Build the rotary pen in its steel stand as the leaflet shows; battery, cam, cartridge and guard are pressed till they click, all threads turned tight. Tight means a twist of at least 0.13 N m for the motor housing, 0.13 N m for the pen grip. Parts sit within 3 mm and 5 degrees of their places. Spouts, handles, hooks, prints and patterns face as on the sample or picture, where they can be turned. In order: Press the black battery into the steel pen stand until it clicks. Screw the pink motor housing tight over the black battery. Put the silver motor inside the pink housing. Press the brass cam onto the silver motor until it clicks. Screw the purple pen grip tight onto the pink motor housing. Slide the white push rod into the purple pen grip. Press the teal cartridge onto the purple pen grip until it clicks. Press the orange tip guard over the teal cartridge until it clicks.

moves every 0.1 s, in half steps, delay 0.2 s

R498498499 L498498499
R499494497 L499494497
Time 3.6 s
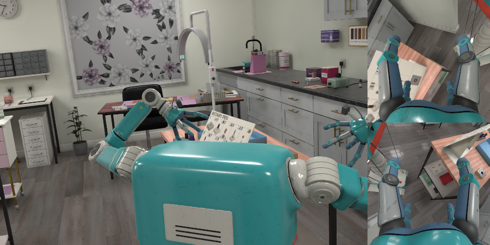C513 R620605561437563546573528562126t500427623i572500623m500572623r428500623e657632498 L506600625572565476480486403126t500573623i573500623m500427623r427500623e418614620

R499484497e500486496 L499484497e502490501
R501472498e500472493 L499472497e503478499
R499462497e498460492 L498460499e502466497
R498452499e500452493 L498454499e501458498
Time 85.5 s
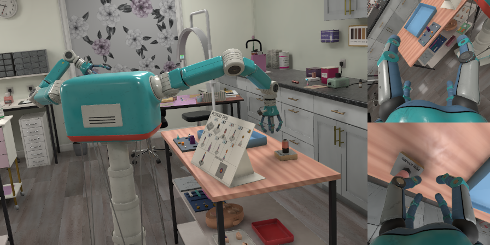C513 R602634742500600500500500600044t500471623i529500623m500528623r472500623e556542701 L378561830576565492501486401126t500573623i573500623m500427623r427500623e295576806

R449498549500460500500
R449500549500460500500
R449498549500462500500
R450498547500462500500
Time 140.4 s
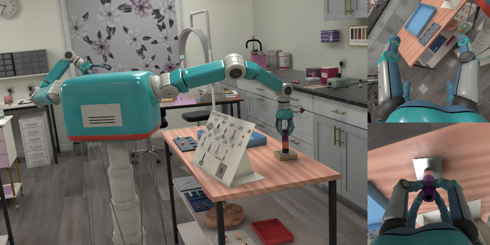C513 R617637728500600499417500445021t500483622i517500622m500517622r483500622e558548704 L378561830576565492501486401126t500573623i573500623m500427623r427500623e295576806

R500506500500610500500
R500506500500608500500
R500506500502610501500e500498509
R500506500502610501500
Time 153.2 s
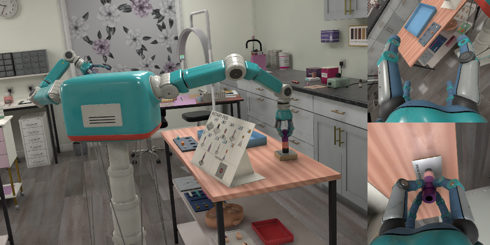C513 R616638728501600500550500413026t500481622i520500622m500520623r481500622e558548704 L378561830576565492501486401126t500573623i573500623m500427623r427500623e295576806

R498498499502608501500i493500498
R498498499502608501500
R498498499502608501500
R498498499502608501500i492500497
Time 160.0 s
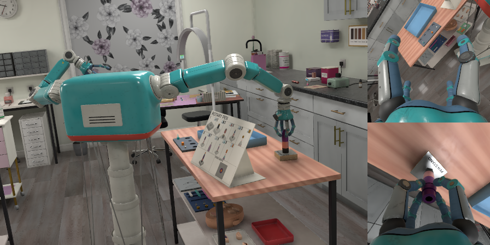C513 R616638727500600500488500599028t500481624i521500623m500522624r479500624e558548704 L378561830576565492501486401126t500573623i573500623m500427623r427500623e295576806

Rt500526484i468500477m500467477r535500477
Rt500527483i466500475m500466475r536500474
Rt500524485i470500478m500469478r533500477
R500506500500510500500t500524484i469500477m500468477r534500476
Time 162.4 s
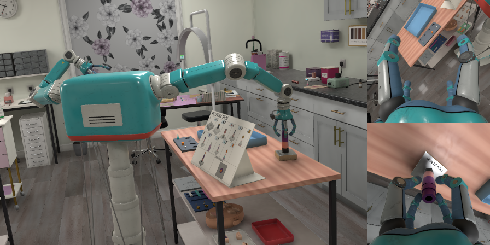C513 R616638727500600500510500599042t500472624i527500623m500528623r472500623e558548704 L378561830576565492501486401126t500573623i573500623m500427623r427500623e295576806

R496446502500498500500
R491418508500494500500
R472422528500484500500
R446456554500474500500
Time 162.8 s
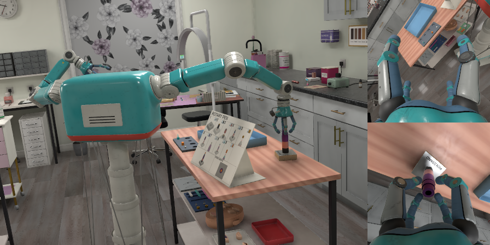C513 R616632728500600500510500600040t500473623i527500623m500526623r473500623e557545702 L378561830576565492501486401126t500573623i573500623m500427623r427500623e295576806

R431490573500466500500
R425506579500462500500
R424514581500460500500
R422516580500460500500
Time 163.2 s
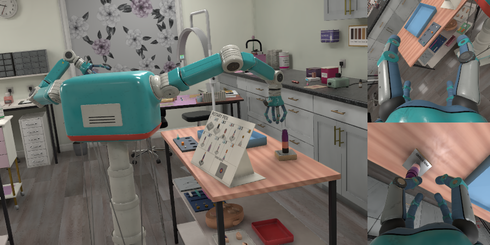C513 R606622738500600500492500600040t500473623i527500623m500526623r473500623e554538698 L378561830576565492501486401126t500573623i573500623m500427623r427500623e295576806

R422516580502460501500
R422514580502460501500
R420514579500460500500t500505500i495500500m500496500r505500500
R418514575500462500500
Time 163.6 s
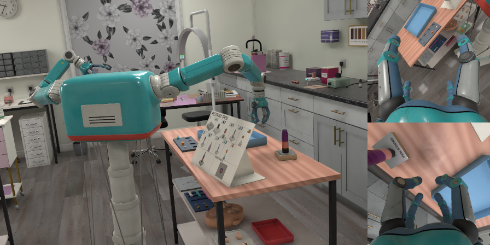C513 R588626758500600500460500592040t500473623i527500623m500526623r473500623e555540702 L378561830576565492501486401126t500573623i573500623m500427623r427500623e295576806

R416516574500462500500t500505500i495500500m500496500r505500500
R415516569500460500500t500505500i495500500m500495500r505500500
R410516564500460500500t500504500i495500500r505500500
R407514558500462500500t500501500i498500500r502500500e507526548
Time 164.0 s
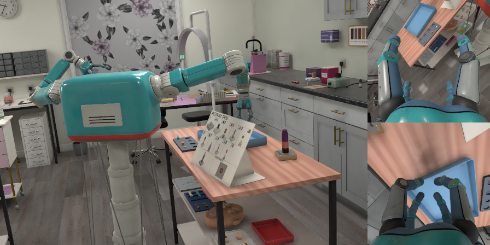C513 R570630774500600500435500576031t500479623i522500623m500523623r478500623e558547710 L378561830576565492501486401126t500573623i573500623m500427623r427500623e295576806

R403514553502462501500t500508496i489500495m500489495r511500495e504526553
R399516548500460500500t500501500i499500500m500498500r501500500e502528557
R398518538500460500500t500506498i491500497m500492497r509500497
R394514532500460500500t500509496i486500493m500487494r514500493
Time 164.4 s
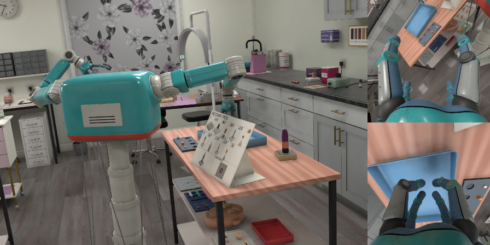C513 R550633787500600500416500554017t500485621i515500621m500515621r485500621e559553721 L378561830576565492501486401126t500573623i573500623m500427623r427500623e295576806

R393514522500462500500t500497501i503500501m500503501r497500501
R388514514500462500500t500494503m500507504
R388514507499460502500
R390514504501460503500i505500502m500504502r495500502
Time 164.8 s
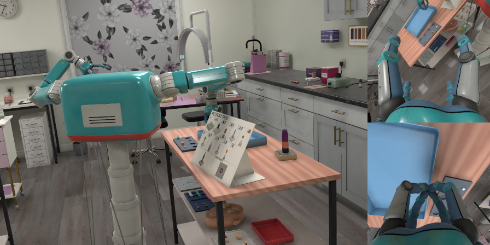C513 R527637793500600500404500528011t500487621i510500620m500511620r490500620e558560734 L378561830576565492501486401126t500573623i573500623m500427623r427500623e295576806

R391516502502462501500
R392522503500462500500e468536576
R408542503500460500500e465542570
R441570503500460500500
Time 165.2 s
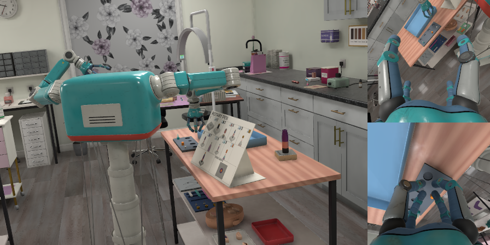C513 R507640795500600501400500502021t500483623i517500623m500517623r483500623e555566744 L378561830576565492501486401126t500573623i573500623m500427623r427500623e295576806

R470578499500466500500
R489560499500476500500
R498534496500486500500
R501512498
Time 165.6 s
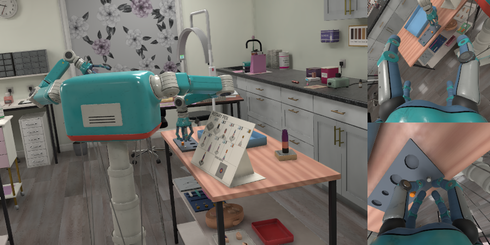C513 R493653796500600500403500474022t500482624i517500623m500517623r483500623e549576755 L378561830576565492501486401126t500573623i573500623m500427623r427500623e295576806

R501500498
hold
hold
hold
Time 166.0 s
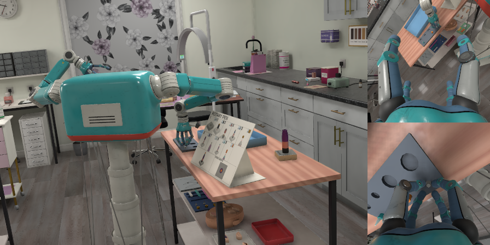C513 R492658795500600500405500468022t500482624i517500623m500517623r483500623e548579756 L378561830576565492501486401126t500573623i573500623m500427623r427500623e295576806

R500506500
R500514500t500505500i497500501m500496500r503500501
R501518498t500506500i496500501m500495500r504500501
R500516500t500506500i495500500m500495500r505500500
R498510499t500505500i494500500m500494500r506500500
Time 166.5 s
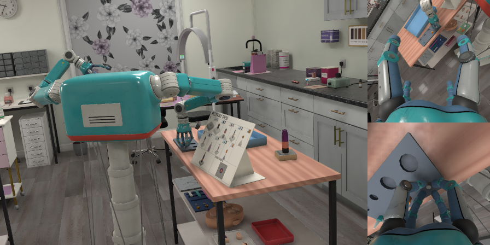C513 R493660795500600500405500468018t500485624i517500624m500516623r484500623e547580756 L378561830576565492501486401126t500573623i573500623m500427623r427500623e295576806

Rt500504498i494500497m500495498r506500497
Rt500515490i478500486m500478486r522500486
Rt500524481i467500472m500467471r533500472
Rt500524481i467500471m500466470r532500472
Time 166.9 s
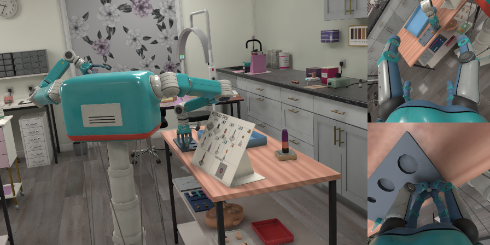C513 R492662796500600500405500468008t500490623i511500623m500511623r490500623e547582756 L378561830576565492501486401126t500573623i573500623m500427623r427500623e295576806

Rt500525480i465500468m500464467r533500470
R501494498t500526478i463500463m500462462r535500466
R501482498i462500463
R505464499t500526478i462500462
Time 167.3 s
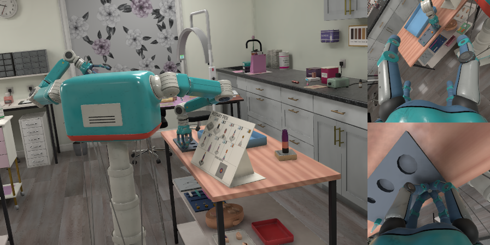C513 R493662795500600500405500468004t500493621i510500622m500510622r493500621e547582756 L378561830576565492501486401126t500573623i573500623m500427623r427500623e295576806

R527446497m500462461
R555438497
R582450494
R601468493e533450438
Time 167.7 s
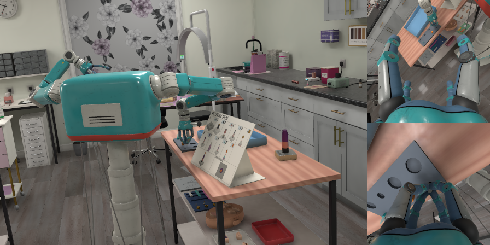C513 R498653795500600500405500468004t500493621i510500622m500510622r493500621e551575751 L378561830576565492501486401126t500573623i573500623m500427623r427500623e295576806

R607478494e528450440
R607478494
R606476492
R606476487
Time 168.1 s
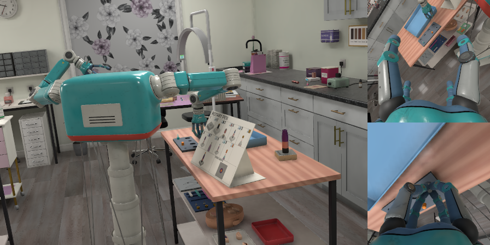C513 R520647794500600500405500468004t500493621i510500622m500510622r493500621e557564738 L378561830576565492501486401126t500573623i573500623m500427623r427500623e295576806

R604476479501500498500
R602476471
R600476463
R599476455
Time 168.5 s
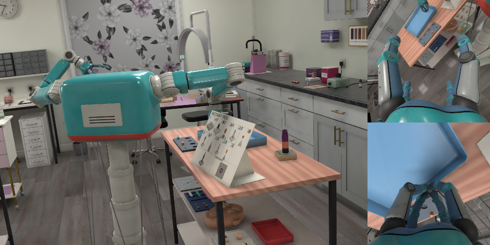C513 R540643791500600500405500468004t500493621i510500622m500510622r493500621e559559729 L378561830576565492501486401126t500573623i573500623m500427623r427500623e295576806

R593476450i462501461m501461460r534501467
R590476443
R588476439
R585476436
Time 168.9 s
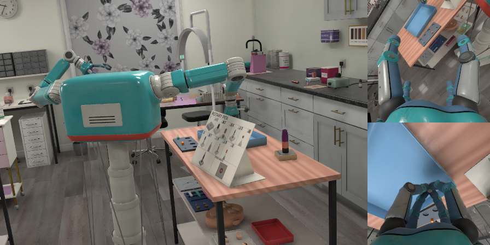C513 R561638781500600500405500468004t500493621i510500622m500510622r493500621e559552718 L378561830576565492501486401126t500573623i573500623m500427623r427500623e295576806

R582476429
R578476427501500498500
R578476425
R574478423t501526479i462501461m501461460r534501468
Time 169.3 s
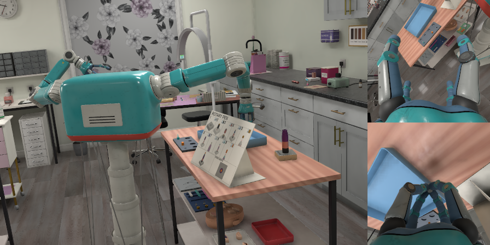C513 R581633765500600500405500469004t500493621i510500622m500510622r493500621e557544706 L378561830576565492501486401126t500573623i573500623m500427623r427500623e295576806

R574478423t501526479i462501461m501461460r534501468
R574476423t501526479i462501461m501461460r534501468
R574476423t501526479i462501461m501461460r534501468
R572478422t501525479i462501461m501461459r534501468
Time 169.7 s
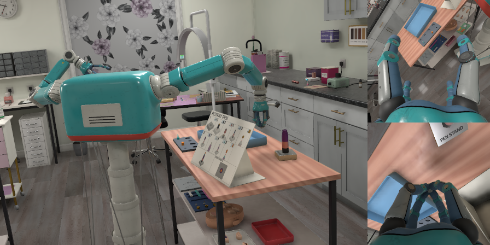C513 R595629750500600501405500469004t500493621i510500622m500510622r493500621e555540701 L378561830576565492501486401126t500573623i573500623m500427623r427500623e295576806

R571480423t501525479i462501461m501461459r534501468
R567484428498498499500t501525480i462501462m501461460r534501469
R550492445t501525480i462501461m502461460r534501469
R531500465t501525479i462501460m502461459r534501468
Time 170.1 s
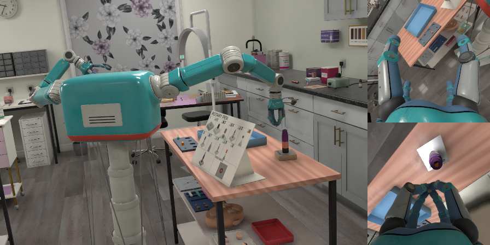C513 R612625732500600500405500468004t500493621i510500622m500510622r493500621e555540700 L378561830576565492501486401126t500573623i573500623m500427623r427500623e295576806

R514502483t501525480i462501461m502461460r534501469
Rt501525480i462501461m502461460r533501469
Rt501525480i462501461m502461459r533501469
R500496500t501525480i462501461m502461459r533501469
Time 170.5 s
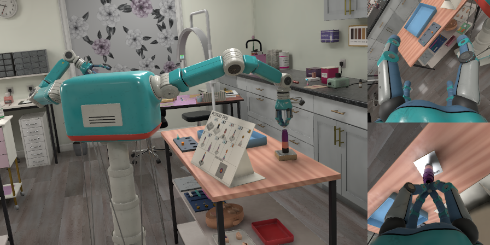C513 R616625728500600500405500468004t500493621i510500622m500510622r492500621e556542701 L378561830576565492501486401126t500573623i573500623m500427623r427500623e295576806

Rt501525480i462501461m502461459r533502469
Rt501525480i462501461m502461460r533502470
Rt501525480i462501461m502461459r533502470
Rt501525480i462501461m502461459r533502470
Rt501525480i462501461m502461459r533502470
R502502501t501525480i462501460m502461459r533502470
R502506504t501525480i462501460m502461459r533502470
R501510503t501525481i462501461m502461459r533502471
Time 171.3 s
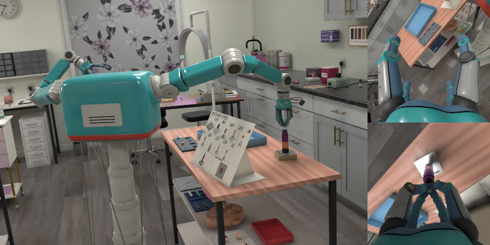C513 R616625728500600500405500468004t500493621i510500622m500510622r492500621e556542701 L378561830576565492501486401126t500573623i573500623m500427623r427500623e295576806

R500510500t501525481i462501461m502461459r533502471
R501510498t501525481i462501461m502461459r533502471
R501510498t501524480i462501461m502462460r532502471
R498510499t501524481i463502463m502463462r531502472
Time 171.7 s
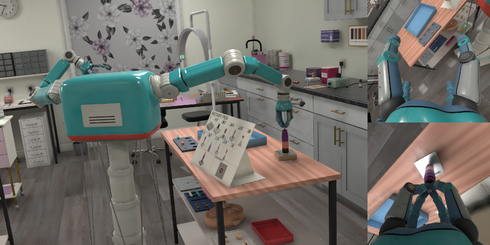C513 R617627728500600500405500468004t500493621i510500622m500510622r492500621e556544702 L378561830576565492501486401126t500573623i573500623m500427623r427500623e295576806

R500510500t501523482i464502465m502463463r531502474
R500506500t501523482i464502464m502463463r530502474
Rt501523483i463502464m502463464r530502475
Rt501523483i463502464m502464464r530502475
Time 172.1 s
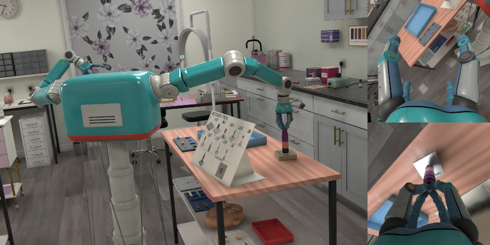C513 R617630728500600500405500468004t500493621i510500622m500510622r492500621e557545702 L378561830576565492501486401126t500573623i573500623m500427623r427500623e295576806

Rt501523483i464502464m502464464r530502475
Rt501518488i470502475m502470475r524502483
R500498500500502500500t500506496i488501493m501488493r509501495
Rt500499500i501500500m500501500r499500500
Rt500498500i502500500m500502500r498500500
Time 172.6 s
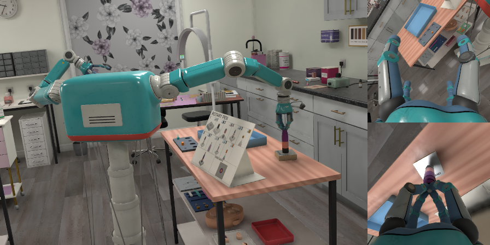C513 R617630728500600500405500468005t500492622i510500622m500510622r492500621e557545702 L378561830576565492501486401126t500573623i573500623m500427623r427500623e295576806

Rt500497500i503500500m500503500r498500500
Rt500497500i503500500m500504500r497500500
Rt500494500i506500500m500507500r493500500
Rt500494501i508500501m500508501r493500501
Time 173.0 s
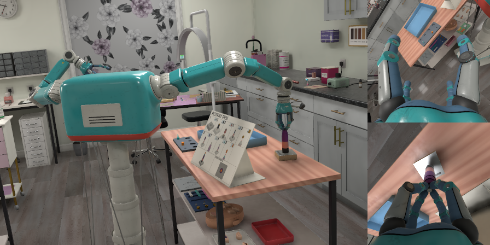C513 R617630728500600500405500469010t500489622i512500622m500512622r489500622e557545702 L378561830576565492501486401126t500573623i573500623m500427623r427500623e295576806

Rm500507501
Rt500497501i504500501m500502501
Ri500500501m500499500
Rm500498500
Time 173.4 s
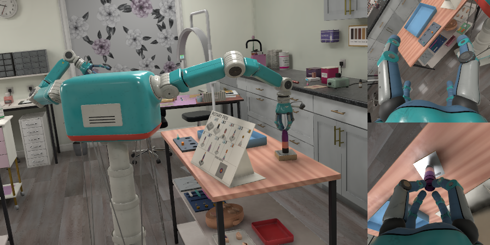C513 R617630728500600500405500469024t500483623i520500623m500520623r483500623e557545702 L378561830576565492501486401126t500573623i573500623m500427623r427500623e295576806

hold
R498496499t500499500m500500501r498500501
R492488507
R480482519m500501500r499500500
R457486540
R436496560502500501500
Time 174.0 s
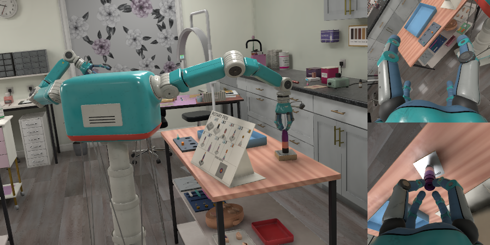C513 R616629729500600500405500469025t500481623i519500624m500519624r481500624e556544702 L378561830576565492501486401126t500573623i573500623m500427623r427500623e295576806

R424504572
R422510575
R422510575
R421512574
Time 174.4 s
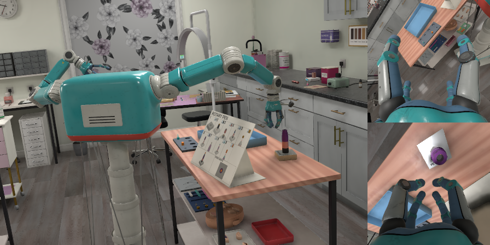C513 R602629743500600500405500469026t500481623i519500624m500520623r481500623e555540700 L378561830576565492501486401126t500573623i573500623m500427623r427500623e295576806

R421512574
R422512573
R422512573
R420514572e511524536
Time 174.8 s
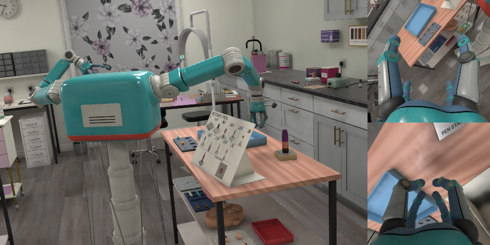C513 R585632759500600500405500468026t500481623i519500624m500520623r481500623e556542704 L378561830576565492501486401126t500573623i573500623m500427623r427500623e295576806

R420512572502498501500e510524543
R417510572
R416514570
R419512569499500502500
